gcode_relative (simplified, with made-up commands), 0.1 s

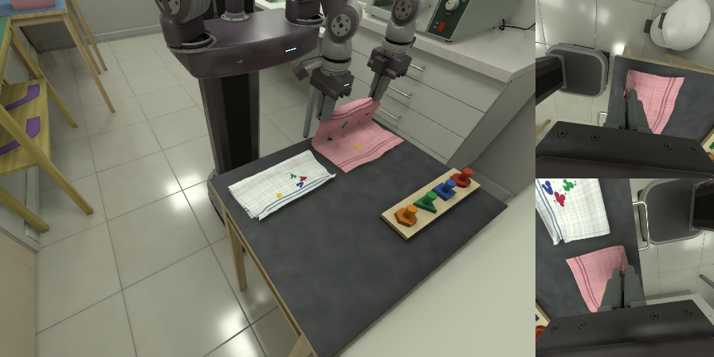R 360 41 879, 0 0 -100, -100 0 0, 8. L 358 247 878, -2 -1 -100, 100 -1 -2, 8. Base. Camera 762 -396 1256, -56 37 -74, 53 85 2

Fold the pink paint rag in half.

T1 G91 G1 X19.3 Y0.7 Z-9.0 A0.0 B0.0 C0.0 S4.6
T2 G91 G1 X19.0 Y0.2 Z-9.7 A0.0 B0.0 C0.0 S4.7
